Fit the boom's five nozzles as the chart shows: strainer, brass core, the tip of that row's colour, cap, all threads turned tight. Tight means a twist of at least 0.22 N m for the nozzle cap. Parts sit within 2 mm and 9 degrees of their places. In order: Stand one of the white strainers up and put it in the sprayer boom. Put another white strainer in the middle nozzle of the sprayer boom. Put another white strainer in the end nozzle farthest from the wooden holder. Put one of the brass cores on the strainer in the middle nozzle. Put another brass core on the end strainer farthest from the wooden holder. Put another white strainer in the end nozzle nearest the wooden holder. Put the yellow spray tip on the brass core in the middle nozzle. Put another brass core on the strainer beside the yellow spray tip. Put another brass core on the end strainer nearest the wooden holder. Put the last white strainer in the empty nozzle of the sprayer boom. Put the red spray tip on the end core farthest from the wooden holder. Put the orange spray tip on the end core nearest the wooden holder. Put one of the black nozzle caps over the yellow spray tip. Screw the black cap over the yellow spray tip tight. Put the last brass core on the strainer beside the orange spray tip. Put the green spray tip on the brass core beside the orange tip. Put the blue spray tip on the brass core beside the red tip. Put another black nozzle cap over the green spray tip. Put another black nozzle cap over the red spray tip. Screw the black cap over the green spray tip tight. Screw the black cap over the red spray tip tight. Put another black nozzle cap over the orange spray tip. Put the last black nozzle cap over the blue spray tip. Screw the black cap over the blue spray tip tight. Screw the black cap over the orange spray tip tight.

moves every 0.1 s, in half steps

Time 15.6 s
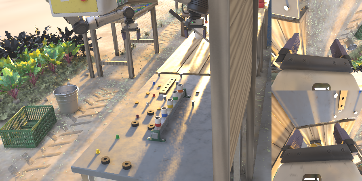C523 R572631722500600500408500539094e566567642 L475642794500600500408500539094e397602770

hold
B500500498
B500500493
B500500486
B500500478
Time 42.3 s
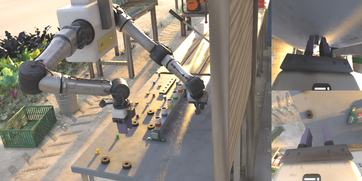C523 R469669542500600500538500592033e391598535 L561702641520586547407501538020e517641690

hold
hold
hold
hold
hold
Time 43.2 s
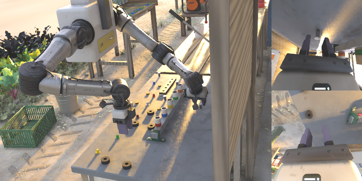C523 R469669542500600500538500592033e391600536 L562695641524588540413500550035e520642696

L507464501486580513500e542502586
L504476500484596518500
R500500500 L503484501486602522500
L502490499489602525500
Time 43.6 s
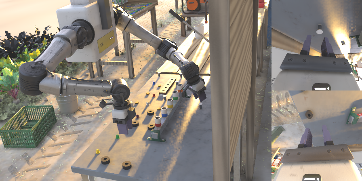C523 R469670542500600500538500592033e391599536 L562690641530594515456500590033e528642713

L500502500495602527500e527482554
L498512501499602527500
L498518505503602525500
L498520505507602525500
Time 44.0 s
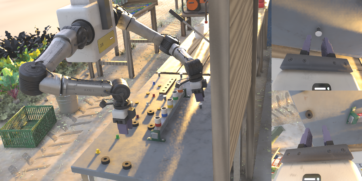C523 R469669542500600500538500592033e391600536 L562693642513599496536499593033e533638721

L499520507510590522500
L500516504510576517500
L498512505508556512500
L500506504505538506500
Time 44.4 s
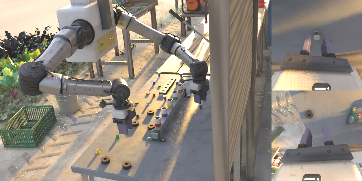C523 R469669542500600500538500592033e391600536 L562696643500600498576501565033e534636719

L500504504503520503500
hold
hold
L499500498
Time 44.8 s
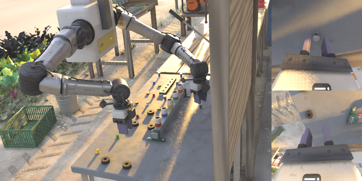C523 R469669542500600500538500592033e391600536 L562696643500600500579501561033e534635719

L499502498
L499512498
L499522498e496502491
R500500500 L499524498e496502491
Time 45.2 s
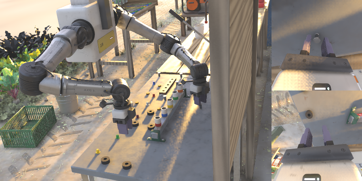C523 R469669542500600500538500592033e391600536 L562699643499600500579501561033e534636718

L501516497
hold
hold
L501500502500500500484
